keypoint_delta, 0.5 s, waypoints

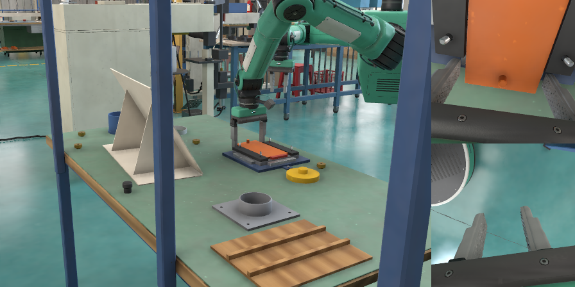R 256 341 1960, -1 100 0, -93 -1 36, 42. L 112 448 1565, 1 100 1, -85 2 -52, 100. Base. Camera 1262, 0 28 96, 100 -1 0

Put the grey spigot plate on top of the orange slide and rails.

R500500500 L497458454 B500500500
